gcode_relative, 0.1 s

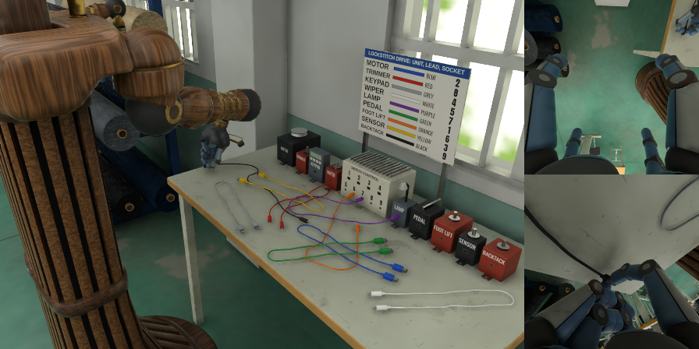R 546 310 825, -42 6 -91, -90 13 42, 0, tips 0 33 124, 13 -2 164, 0 -29 67, -13 -2 166. L 400 650 1162, 0 0 -100, 67 -74 0, 195, tips 0 110 179, 110 0 179, 0 -110 179, -110 0 179. Base. Camera -351 -1149 1640, 57 69 -45, 77 -64 -2

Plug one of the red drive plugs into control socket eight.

T1 G91 G1 X-2.5 Y-4.3 Z-4.7 A-0.1 B-0.2 C1.7 S0.0
